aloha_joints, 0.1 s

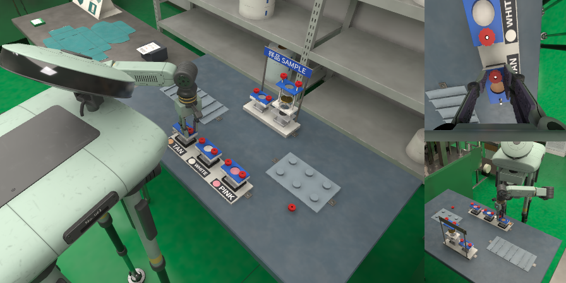R joints -80 111 58 136 53 95 49, 498 12 97, 0 0 -100, -92 39 0, 33. Torso joints 577. Base. Camera -110 -538 899, 55 40 -73, 59 -81 0
[-1.396, 1.941, 1.020, 2.372, 0.924, 1.650, 0.858, 0.28, 0.577, 0.000, 0.000, 0.000]

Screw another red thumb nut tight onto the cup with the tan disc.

[-1.408, 1.962, 1.025, 2.369, 0.914, 1.634, 0.411, 0.28, 0.576, 0.000, 0.000, 0.000]
